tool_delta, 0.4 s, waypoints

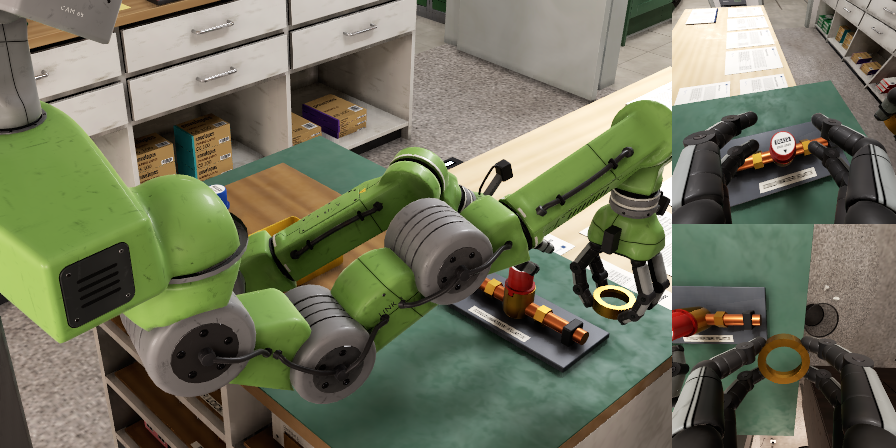R 376 733 990, 0 100 0, 70 0 -71, 37, tips 19 -27 146, 18 26 146, -18 26 146, -18 -26 146. L 275 728 1127, 70 62 36, 46 0 -89, 60, tips 18 38 147, 18 -38 147, -18 -38 147, -18 38 147. Base. Camera 1727, 0 52 85, 100 1 0

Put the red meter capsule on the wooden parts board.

R500500500500500500485t499520493i503470488m503471488r503529488 L479500532500500500501t500500500i500500500m500500500r500500500 B500500500
